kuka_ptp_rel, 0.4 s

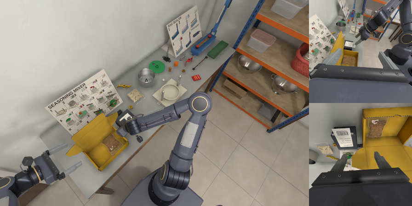R joints 59 34 72 129 -92 48 69, 446 -229 219, 50 0 -87, -1 100 0, 81. L joints -6 25 -6 95 50 75 74, 453 41 396, -10 -91 -41, -99 4 14, 110. Torso joints 570. Base. Camera 96 -50 1151, 30 -39 -87, -76 -65 4

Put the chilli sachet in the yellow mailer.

R: PTP_REL {A1 -0.28, A2 0.07, A3 -0.09, A4 -0.05, A5 -0.02, A6 0.17, A7 0.12}
L: PTP_REL {A1 0.12, A2 0.05, A3 -0.03, A4 -0.08, A5 0.01, A6 0.15, A7 -0.08}
SET_base({forward -19.7, left -113.9, turn_left -1.30})
